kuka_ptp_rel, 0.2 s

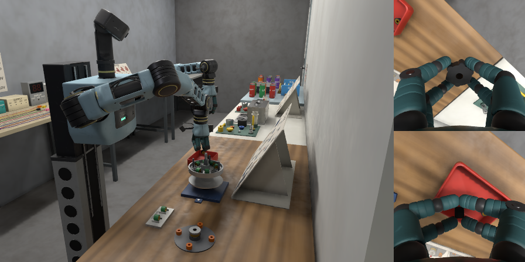R joints 113 -11 -119 82 -59 63 148, 396 105 61, -1 -1 -100, -36 93 0, 0, tips 19 -7 108, 19 6 107, -19 10 109, -19 -10 109. L joints 138 81 -125 114 -78 98 151, 397 368 183, 0 0 -100, -49 87 0, 19, tips 18 15 129, 19 -20 131, -19 -15 129, -19 20 130. Torso joints 645. Base. Camera 570 -1043 517, -15 94 -30, 99 16 0

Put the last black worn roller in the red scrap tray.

R: PTP_REL {A1 -0.27, A2 -0.19, A3 -0.08, A4 -0.38, A5 -0.06, A6 0.00, A7 -0.12}
R: SET_thumb({thumb_x 0.0, thumb_y -1.0, thumb_z 1.7})
R: SET_index({index_x 0.0, index_y 1.6, index_z 2.2})
R: SET_middle({middle_x 0.0, middle_y 1.0, middle_z 0.9})
R: SET_ring({ring_x 0.0, ring_y -1.0, ring_z 0.9})
L: GRIP(3.4)
